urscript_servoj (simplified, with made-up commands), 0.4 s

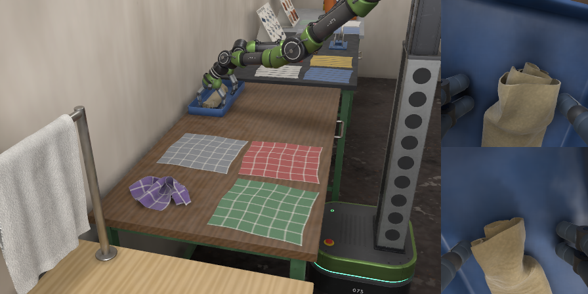R joints -4 34 54 -15 -45 -157, 749 -199 865, 9 0 -100, -97 21 -9, 81, tips 0 -50 146, 12 49 146, -12 48 147. L joints -19 42 39 -25 -41 -143, 750 26 865, 8 0 -100, 99 9 8, 82, tips 0 49 145, 12 -52 146, -12 -48 146. Torso joints 684. Base. Camera 153 1820 1585, 27 -85 -45, -96 -28 -3
right: servoj([-0.0650, 0.5862, 0.9442, -0.2592, -0.7777, -2.7468])
right: rq_move(91)
right: set_thumb([0.000, -0.050, 0.146])
right: set_index([0.012, 0.049, 0.146])
right: set_middle([-0.012, 0.048, 0.147])
left: servoj([-0.3327, 0.7367, 0.6778, -0.4379, -0.7227, -2.4938])
left: rq_move(89)
left: set_thumb([0.000, 0.049, 0.145])
left: set_index([0.012, -0.052, 0.146])
left: set_middle([-0.012, -0.048, 0.146])
set_torso([0.684])
set_base([0.000, 0.000, 0.0000])

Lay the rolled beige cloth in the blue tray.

right: servoj([-0.0645, 0.5782, 0.9822, -0.2525, -0.8044, -2.7571])
right: rq_move(90)
right: set_index([0.012, 0.047, 0.147])
right: set_middle([-0.012, 0.051, 0.147])
left: servoj([-0.3328, 0.7156, 0.7387, -0.4246, -0.7514, -2.5147])
left: rq_move(98)
left: set_thumb([0.000, 0.050, 0.145])
left: set_index([0.012, -0.043, 0.146])
left: set_middle([-0.012, -0.049, 0.146])
set_base([0.000, 0.000, -0.0002])
